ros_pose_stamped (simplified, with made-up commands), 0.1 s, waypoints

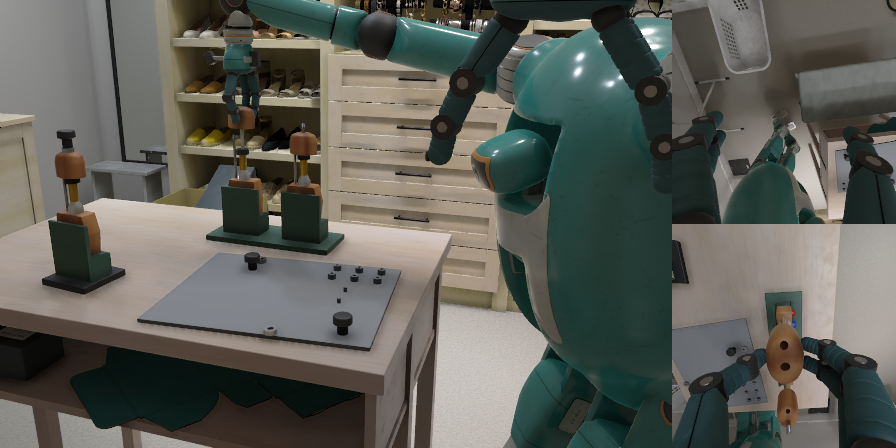R 545 -524 274, 0 0 -100, -43 -90 0, 33, tips 0 -25 145, 12 25 147, -12 25 147. L 301 437 381, -1 0 -100, 82 -58 -1, 126, tips 0 75 145, 12 -74 147, -12 -74 147. Base. Camera 485 837 466, -10 -95 -31, -99 10 0
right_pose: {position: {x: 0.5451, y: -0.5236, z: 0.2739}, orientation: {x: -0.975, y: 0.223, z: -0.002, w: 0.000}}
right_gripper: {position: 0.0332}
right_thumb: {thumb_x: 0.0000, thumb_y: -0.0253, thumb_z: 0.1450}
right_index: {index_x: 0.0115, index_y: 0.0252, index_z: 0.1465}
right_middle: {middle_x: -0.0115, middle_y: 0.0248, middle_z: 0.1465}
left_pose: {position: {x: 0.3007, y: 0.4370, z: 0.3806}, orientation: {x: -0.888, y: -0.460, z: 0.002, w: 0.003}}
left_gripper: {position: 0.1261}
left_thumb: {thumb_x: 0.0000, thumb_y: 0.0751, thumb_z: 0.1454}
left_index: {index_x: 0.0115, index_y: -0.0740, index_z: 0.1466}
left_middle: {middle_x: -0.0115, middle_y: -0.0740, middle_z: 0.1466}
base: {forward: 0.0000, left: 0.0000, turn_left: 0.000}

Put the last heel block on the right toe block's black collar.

right_pose: {position: {x: 0.5449, y: -0.5238, z: 0.2615}, orientation: {x: -0.978, y: 0.209, z: -0.001, w: 0.002}}
right_gripper: {position: 0.0189}
right_thumb: {thumb_x: 0.0000, thumb_y: -0.0089, thumb_z: 0.1394}
right_index: {index_x: 0.0115, index_y: 0.0122, index_z: 0.1427}
right_middle: {middle_x: -0.0115, middle_y: 0.0120, middle_z: 0.1432}
left_pose: {position: {x: 0.3004, y: 0.4370, z: 0.3815}, orientation: {x: -0.889, y: -0.458, z: 0.000, w: 0.002}}
base: {forward: 0.0002, left: 0.0001, turn_left: 0.000}
